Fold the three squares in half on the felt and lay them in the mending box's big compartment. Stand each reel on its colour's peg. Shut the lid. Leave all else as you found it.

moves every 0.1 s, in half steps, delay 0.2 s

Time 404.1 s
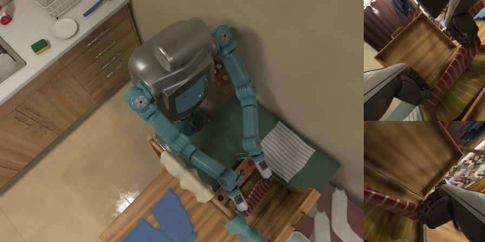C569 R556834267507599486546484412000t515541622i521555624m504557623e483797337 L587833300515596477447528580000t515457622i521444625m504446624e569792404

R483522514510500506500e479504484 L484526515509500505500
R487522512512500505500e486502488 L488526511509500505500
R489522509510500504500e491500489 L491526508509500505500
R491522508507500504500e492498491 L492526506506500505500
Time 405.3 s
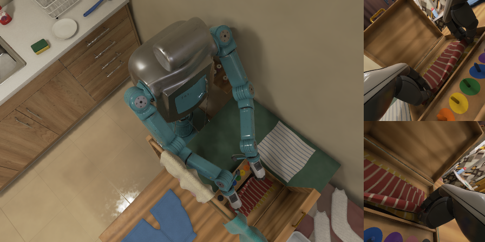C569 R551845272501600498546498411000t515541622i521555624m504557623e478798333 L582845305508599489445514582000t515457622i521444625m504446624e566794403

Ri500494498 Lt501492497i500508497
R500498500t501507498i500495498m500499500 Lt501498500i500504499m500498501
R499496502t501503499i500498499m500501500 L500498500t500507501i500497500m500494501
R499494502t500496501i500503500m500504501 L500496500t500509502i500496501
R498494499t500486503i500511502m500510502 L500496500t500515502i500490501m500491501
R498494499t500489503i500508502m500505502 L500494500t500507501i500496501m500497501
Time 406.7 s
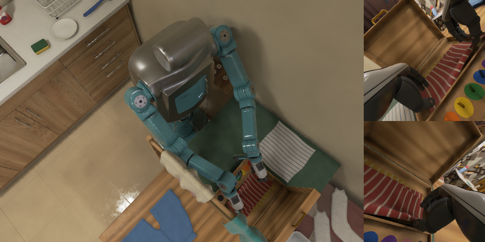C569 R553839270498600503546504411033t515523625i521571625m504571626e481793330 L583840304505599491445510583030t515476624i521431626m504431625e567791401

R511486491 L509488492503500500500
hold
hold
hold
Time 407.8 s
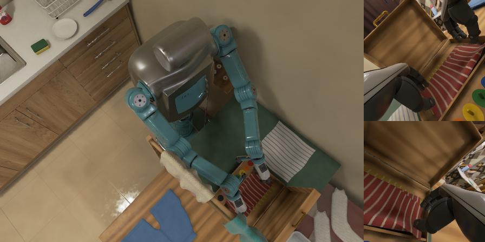C569 R555836268497600506546507411034t515523625i521571625m504571626e484789328 L585837302505600493445509583030t515476624i521431626m504431625e567788399

R517516475479500490500t500504500i500497500m500497500
R521520473475500486500i500499500m500499500
R517520478475500486500t501508498i500497499m500498499
R512518484475500486500t500504500i500495500m500495500
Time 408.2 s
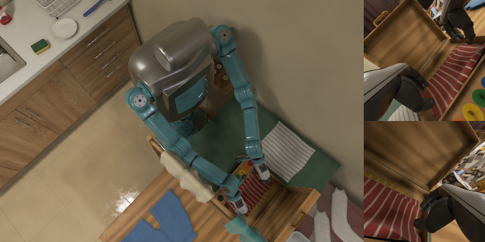C569 R558840263504600492546491412028t515526625i521569625m504569625e484790329 L585837302505600493445509583030t515476624i521431626m504431625e567788399

R508516491476500487500t500503500i500498500m500498500
R503516497484500491500t500507498i500496499m500497499
R501516498491500495500t500499500i500501500m500499500
R500516500t500503499i500497499m500498499
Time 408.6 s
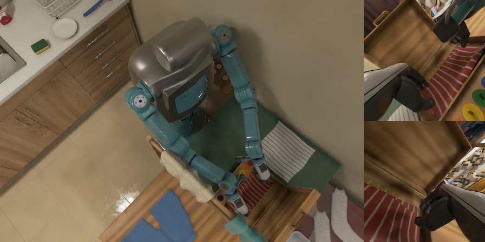C569 R560843261511597478544475414017t516533623i521565624m504565625e482794331 L585837302505600493445509583030t515476624i521431626m504431625e567788399

R500516503497500497500t500496501i500501501m500499501
R499516502t500500501m501500500
R500514500496500499500t500506499i500497500m500498500
R500508500t500499500i500499500m500499500
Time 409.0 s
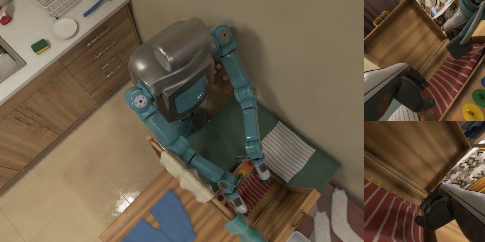C569 R560846261513596476544473414019t515531624i521565625m504564625e482794332 L585837302505600493445509583030t515476624i521431626m504431625e567788399

R499506502498500499500t500497500m500500501
R500502500498500499500m500501500
hold
hold
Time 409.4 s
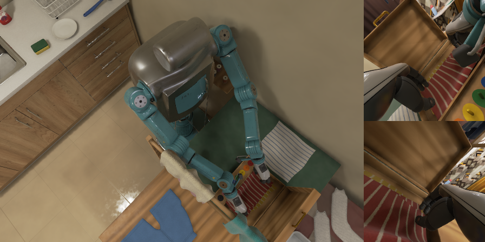C569 R560848261513596474544471415018t515531624i521564625m504564626e482795332 L585837302505600493445509583030t515476624i521431626m504431625e567788399

Rt500499501
hold
R500502500t500498501
R500504500
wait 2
R500504500498500499500
hold
R503504500498500499500t500498500
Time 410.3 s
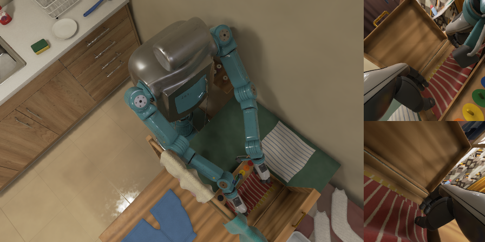C569 R560847261514596474544471415019t515530625i521564625m504564625e482795332 L585837302505600493445509583030t515476624i521431626m504431625e567788399

R504506498496500499500
R507506498t500498500
R507506498498500499500
R511506496497500497500e508488491
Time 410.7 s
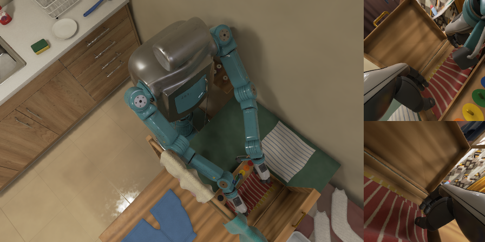C569 R561847260515595472544468416020t514529624i521564625m504564625e483794333 L585837302505600493445509583030t515476624i521431626m504431625e567788399

R511506496t502499500e509484489
R512504495498500499500e515480492
R514504496497500497500e522476496
R517504496t503498501e528470498
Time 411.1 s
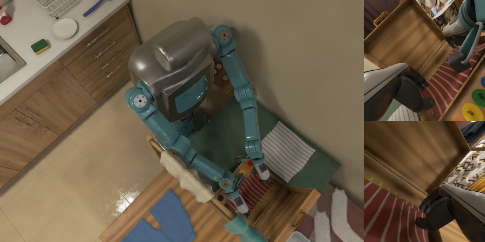C569 R563847259516594470543466416020t514529624i521564625m504564625e485791331 L585837302505600493445509583030t515476624i521431626m504431625e567788399

R515504495496500499500e531466498
hold
R503504497500500500500t503499501
hold
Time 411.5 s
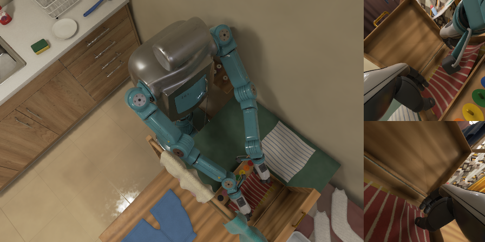C569 R566847258516593468543464417020t515529624i521564625m504564625e490785330 L585837302505600493445509583030t515476624i521431626m504431625e567788399

hold
hold
R500496500 L507494501496500499500t500499500m500501500
R500486500 L513486501493500496500i500501500m501500500
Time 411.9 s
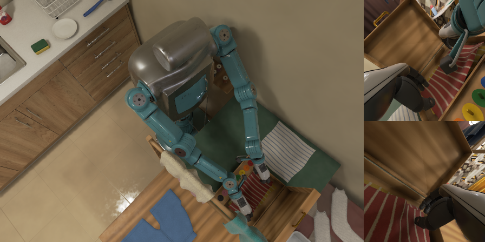C569 R566847258516593468543464417020t515529625i521564625m504564625e491784330 L585837302505600493445509583030t515476624i521431626m504431625e567788399

R500480500498500499500t500499500 L517486502491502495500t500496499i500504499m500501499
R503478500t498501499 L520486501490502494500t500499500i500502500m500502500
R504478498 L523490501490500494500t500497500i500502500m500501500
R506478500 L526494501492500493500t500500501i500500501
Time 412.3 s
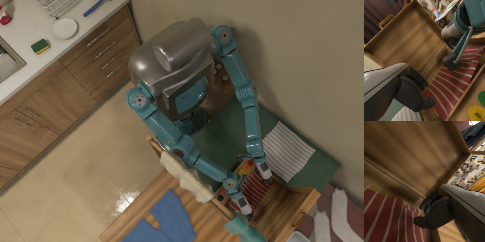C569 R566844258517593468543464417021t516528625i521564625m504564625e487788330 L588834302509599486446516583026t515473624i521434625m504432625e570790402

R507478501498500499500 L527500502491500492500t500498500i500502500m500501500
R510478501e498496493 L530502502487498491500t500494499i500505499m500503500
R511478502496500499500e502492494 L531502504487498491500t500499500i500500499m500502500
R516478503e507490498 L537502503487498491500i500499500
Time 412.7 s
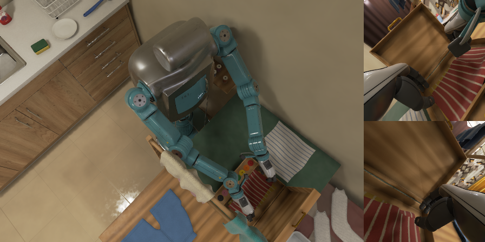C569 R568839258517593467543463418020t515529624i521564625m504564625e487787329 L594833302514597479446526581022t516471624i521436625m504433625e572791405

R520476504497500497500e511486499 L541504504485496490500
R520476504e514482496 L543510503487496491500t499500500i500501500m500501500
R522476506497500500500e517476496 L547510504487496491500t500496499
R522480506497500500500e518476497 L546510503487498491500t500499500i500501500
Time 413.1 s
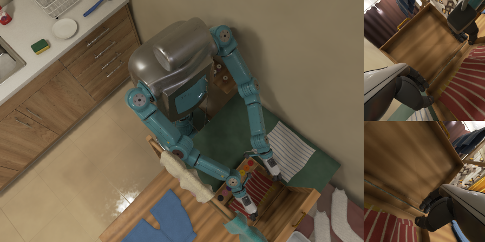C569 R571834259519592465542460419020t515529624i521564625m504564625e489785328 L602834302521593471447536577022t515471624i521435625m504435625e573793408

R516488503498500499500 L530508502492498493500t500497500i500501500
Lt500502500i500500501
hold
Lt500502500
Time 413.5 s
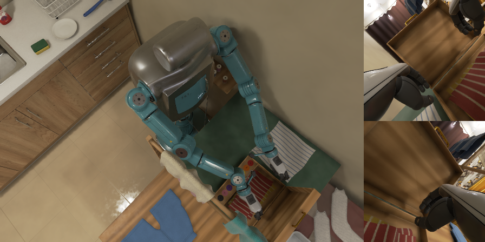C569 R575831260519591464542459419020t515529624i521564625m504564625e491781328 L610835303526590465447544573018t515469624i521436625m504435625e573793409

hold
Li500500499
B497498504
B491493517
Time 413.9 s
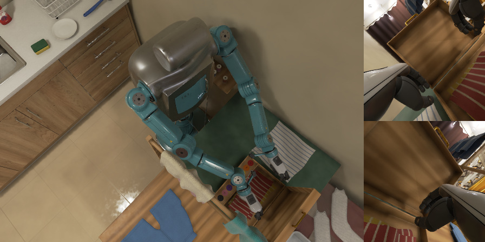C569 R575831259519591464542459419020t515529624i521564625m504564625e491781328 L610835303526590465447544573020t515471624i521436626m504435625e573793409

B482486533
B475480548
B470475559
B467473563
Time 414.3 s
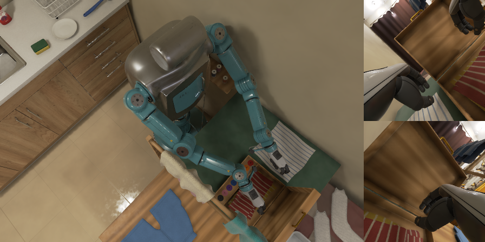C569 R581831271522591466549459423020t515529624i521564625m504564625e491781331 L612835317529590467441544568020t515471624i521436625m504435625e565793419

B468473562
B472476555
B478482544
B485489529
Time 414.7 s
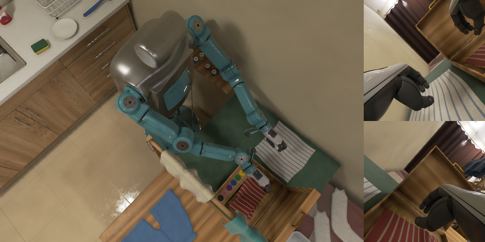C569 R589831295528591470563459434020t515529624i521564625m504564625e490781337 L610835346535590473429544556020t515471624i521436625m504435625e546793438

B494495512
hold
L502502499500500500500
hold
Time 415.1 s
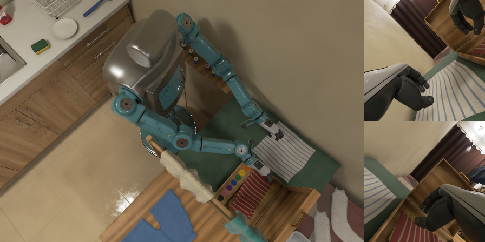C569 R591831301530591472566459437020t515529624i521564625m504564625e489781339 L610835354536590475426544552020t515471624i521436625m504435625e540793443

hold
hold
hold
L500514500
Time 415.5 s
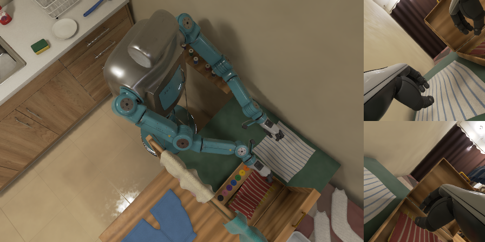C569 R591831302530591472566459437020t515529624i521564625m504564625e489781339 L610835354536590475427544552020t515471624i521436625m504435625e541793443

L500528500
L502534499
L502530499
L500526500
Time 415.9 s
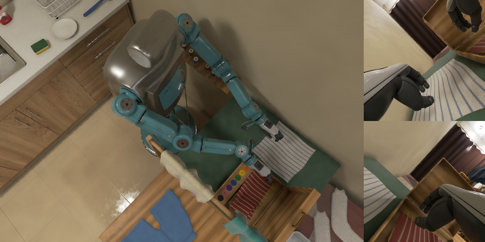C569 R591831301530591472566459437020t515529624i521564625m504564625e489781339 L610841354536590475427544552020t515471624i521436625m504435625e539794441

L500522500
L500520500
L499516498
L500516500
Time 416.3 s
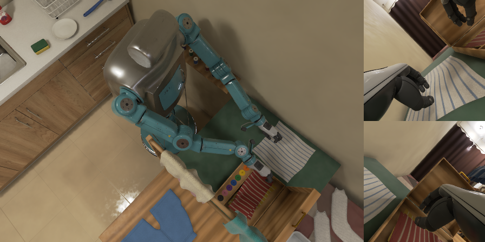C569 R591831302530591472566459437020t515529624i521564625m504564625e489781339 L610845353536590475427544552020t515471624i521436625m504435625e538794438

L500514500
L500512500
L500510500
L500506500
